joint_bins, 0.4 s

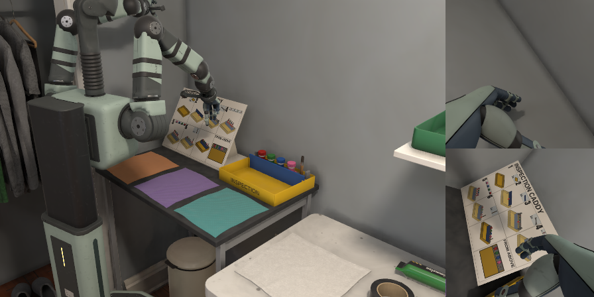R joints 169 -11 -19 132 -31 -5 -16, 441 -201 236, 0 0 -100, 96 27 0, 60, tips 12 3 105, 20 75 106, 5 76 106, -8 34 55. L joints 169 2 51 77 76 8 9, 546 138 630, 79 18 -58, -44 -49 -75, 80, tips 12 7 104, 18 -85 106, 3 -86 105, -11 -86 102. Torso joints 734. Base. Camera -872 -1075 757, 79 49 -38, 53 -85 0

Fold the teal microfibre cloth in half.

130 130 126 130 127 128 125 190 128 128 128 128 128 128 128 128 128 128 128 128 130 126 129 128 130 127 129 252 128 128 128 128 128 128 128 128 128 128 128 128 128 121 119 124
